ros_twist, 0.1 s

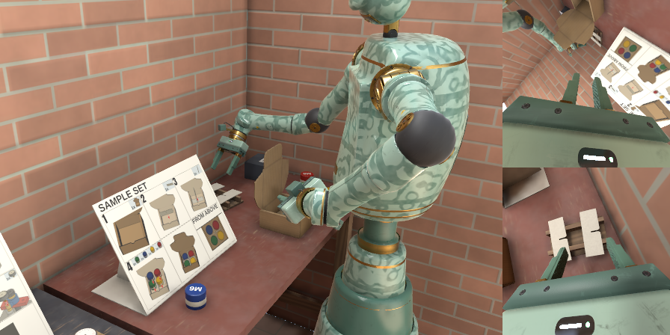R 536 -356 101, 37 54 -76, 82 -57 -1, 72. L 283 224 274, 40 -87 -28, 69 49 -53, 26. Base. Camera 282 1328 784, 8 -93 -37, -100 -9 1

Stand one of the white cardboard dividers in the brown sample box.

right_twist: {linear: {x: -0.010, y: -0.060, z: -0.040}, angular: {x: -0.09, y: 0.04, z: -0.04}}
right_gripper: {position: 0.072}
left_twist: {linear: {x: 0.000, y: 0.000, z: 0.000}, angular: {x: 0.00, y: 0.00, z: 0.00}}
left_gripper: {position: 0.026}
cmd_vel: {linear: {x: 0.000, y: 0.000}, angular: {z: 0.00}}
